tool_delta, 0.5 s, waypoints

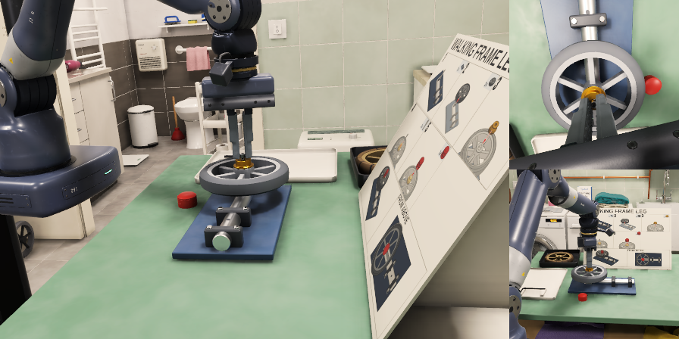R -36 217 790, -1 100 1, -100 -1 -6, 9. Base. Camera 1170, -2 30 95, 100 7 0

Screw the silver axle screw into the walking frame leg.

R499500500500500623491 B500500500
